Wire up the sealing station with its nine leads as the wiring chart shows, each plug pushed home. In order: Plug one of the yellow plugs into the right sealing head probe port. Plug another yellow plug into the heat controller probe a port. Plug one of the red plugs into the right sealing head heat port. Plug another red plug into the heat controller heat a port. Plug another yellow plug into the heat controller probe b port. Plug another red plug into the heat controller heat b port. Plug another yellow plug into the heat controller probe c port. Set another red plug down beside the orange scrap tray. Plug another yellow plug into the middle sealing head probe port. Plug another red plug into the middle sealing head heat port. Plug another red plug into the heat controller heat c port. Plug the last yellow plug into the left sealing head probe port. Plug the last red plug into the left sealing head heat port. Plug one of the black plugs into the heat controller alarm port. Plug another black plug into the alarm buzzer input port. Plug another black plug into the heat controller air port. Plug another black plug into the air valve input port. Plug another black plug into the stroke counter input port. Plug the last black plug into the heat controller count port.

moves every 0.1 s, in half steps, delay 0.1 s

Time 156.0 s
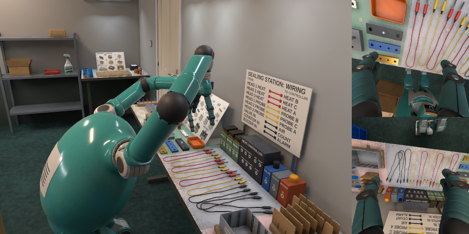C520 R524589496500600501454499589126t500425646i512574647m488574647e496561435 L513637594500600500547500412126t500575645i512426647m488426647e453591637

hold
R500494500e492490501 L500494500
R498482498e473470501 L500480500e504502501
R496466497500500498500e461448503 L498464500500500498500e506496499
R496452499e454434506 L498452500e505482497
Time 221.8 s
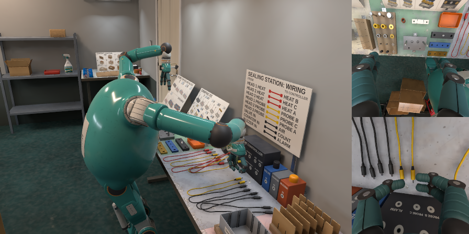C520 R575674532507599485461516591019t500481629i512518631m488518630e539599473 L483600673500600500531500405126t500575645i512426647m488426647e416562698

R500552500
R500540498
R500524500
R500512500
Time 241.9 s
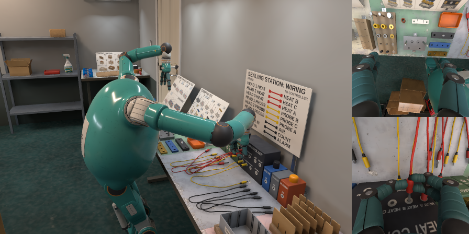C520 R577661553493598520460479589006t500487628i512510630m488510630e540600477 L483600673500600500531500405126t500575645i512426647m488426647e416562698

R511498504
R511500504
R513500504
R515500505
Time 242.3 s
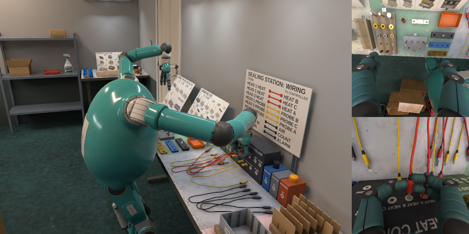C520 R579661553492598520460479589006t500487628i512510630m488510630e541600478 L483600673500600500531500405126t500575645i512426647m488426647e416562698

R518500507
R521500506
R521500506
R521500506e506492513
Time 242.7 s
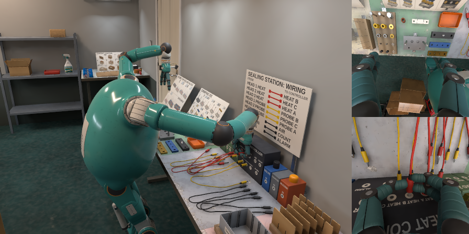C520 R580661554492598520460478589006t500487628i512510630m488510630e541601480 L483600672500600500531500405126t500575645i512426647m488426647e416562698

R524498508
R528498509
R530496509
R532496510
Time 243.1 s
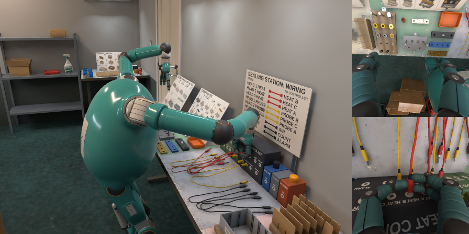C520 R582661554492598520459478589006t500487628i512510630m488510630e542600481 L483600672500600500531500405126t500575645i512426647m488426647e416562698

R528494509
R528494509
R526494510
hold
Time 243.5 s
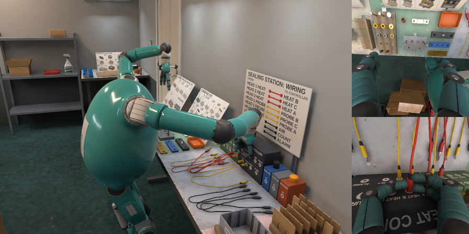C520 R583661555491598520459479589006t500487629i512510630m488510630e543600483 L483600672500600500531500405126t500575645i512426647m488426647e416562698

hold
R513496504
R504498499500500500500t500513492i500488494m500489494
R502500500t500504498i500496498m500496498
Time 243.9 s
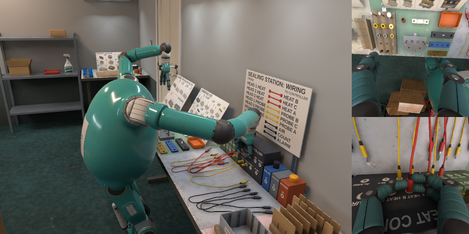C520 R583661555492598520459479589006t500487629i512510630m488510630e543600482 L483600672500600500531500405126t500575645i512426647m488426647e416562698

R502500502500500500500t500499500i500501500m500501500
Rt500498500i500502500m500502500
Rt500497499i500503499m500503499
R502500502t500496499i500504499m500504499
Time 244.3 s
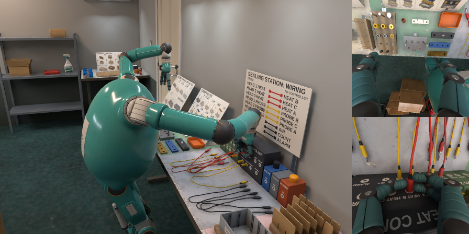C520 R583661555492598520459478589011t500484629i512512631m488512631e542600482 L483600673500600500531500405126t500575645i512426647m488426647e416562698

Rt500494500i500507499m500506500
Rt500497501i500506500
Rt500499501i500503501m500504501
Ri500501500
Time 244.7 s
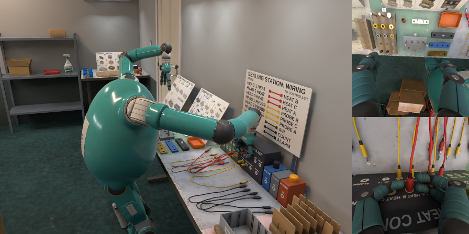C520 R583661555492598520459478589022t500480629i512519631m488518630e542600482 L483600673500600500531500405126t500575645i512426647m488426647e416562698

R500498500t500499500i500501500m500504500
R498492500t500499500
R494484501
R483472507498502500500m500500501
R471468517496506499500m500499500
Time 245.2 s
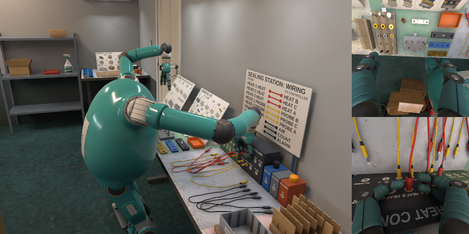C520 R583659555492598520459478589024t500479629i512519631m488521630e542599482 L483601673500600500531500405126t500575645i512426647m488426647e416562698

R456476538493510497500
R446486559493512497500
R444496573491514497500m500499500
R447500579491514497500
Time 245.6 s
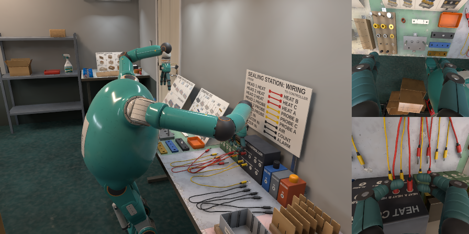C520 R574654562495598517465482592024t500479629i512520631m488521631e543597484 L483600673500600500531500405126t500575645i512426647m488426647e416562698

R449500580491514497500e516496568
R449500580491516497500e515494574
R450500582492516499500e513498581
R451508580492514499500e507504586
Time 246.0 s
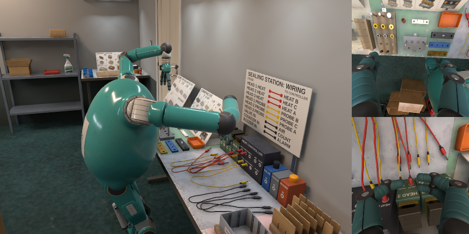C520 R563654579499599511475489596024t500479629i512520631m488520631e547596498 L483600673500600500531500405126t500575645i512426647m488426647e416562698

R460522570491514497500
R469542552491514497500
R481556530492512499500
R494556511494510499500
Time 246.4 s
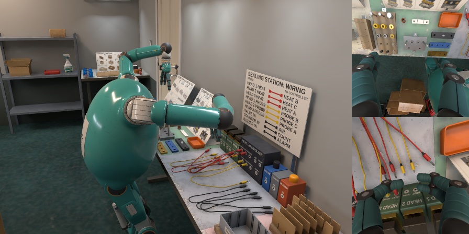C520 R553659593501600504485496599024t500479629i512520631m488520631e548599515 L483601673500600500531500405126t500575645i512426647m488426647e416562698

R500544500496508499500
R500526498
R500512500500502500500
hold
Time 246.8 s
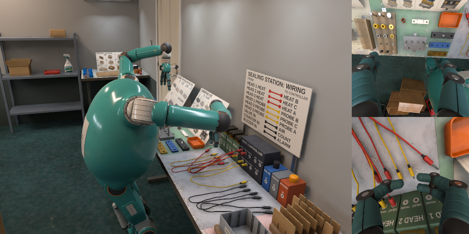C520 R553668595501600501491499600024t500479629i512520631m488520631e547604518 L483600673500600500531500405126t500575645i512426647m488426647e416562698

hold
hold
R500506500
R500516498
R500532498
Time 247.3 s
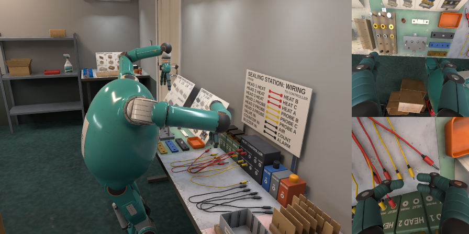C520 R553669595501600501492499600024t500479629i512520631m488520631e546604519 L483600673500600500531500405126t500575645i512426647m488426647e416562698

R500544500
R500550500
R500550500500498500500
R500536498
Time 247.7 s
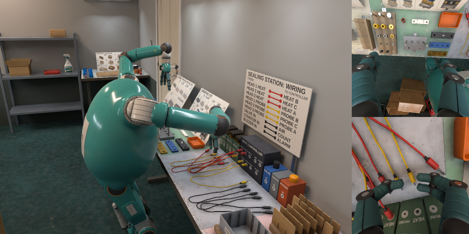C520 R553677595501600501492499600024t500479629i512520631m488520631e545609519 L483601673500600500531500405126t500575645i512426647m488426647e416562698

R500522498500500500500
R503510493
R504504489
R506502489496500499500
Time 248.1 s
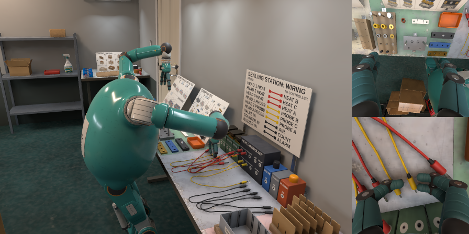C520 R553683594501600501491499600024t500479629i512520631m488520631e545612519 L483600673500600500531500405126t500575645i512426647m488426647e416562698

R503502493490500500500
R498506502484500499500
R497506509479500498500
R497504507486500499500
